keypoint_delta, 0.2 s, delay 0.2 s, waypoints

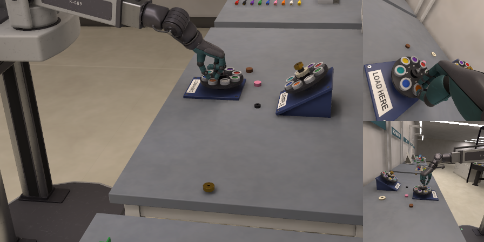R 49 757 1814, 0 100 0, 95 0 31, 11, tips 15 36 122, 23 62 123, 6 61 123, -9 32 79, -18 32 70. Base. Camera 831, -3 45 89, 100 7 0

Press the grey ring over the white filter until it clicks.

R535498491494500497502500499t500499500i499498500m500500500r500500499l500500501 B500500500
